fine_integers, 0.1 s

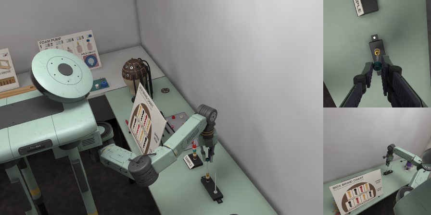R 663 -209 958, 0 0 -100, 97 -26 0, 16. Base. Camera 117 -1300 2096, 25 78 -57, 93 -36 -9
66294,-20909,95840,-24899,-19131,6,1566,0,0,0

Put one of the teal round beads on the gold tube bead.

66317,-20938,93857,-24902,-19132,1,7,0,-4,0
